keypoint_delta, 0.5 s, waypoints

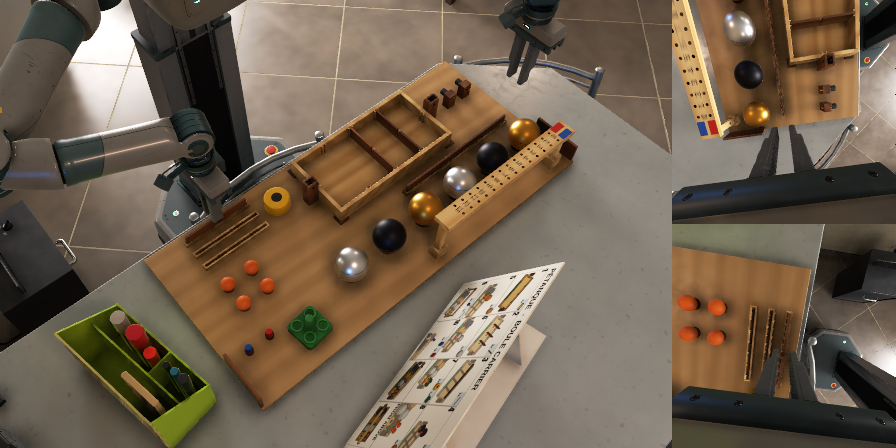R -262 1213 782, -1 100 0, -64 -1 76, 18. L 398 1107 1072, 0 100 0, -65 0 76, 20. Base. Camera 2181, 0 85 53, 100 0 0

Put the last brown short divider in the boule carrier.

R502532501500500499500500499 L500500500 B500500500
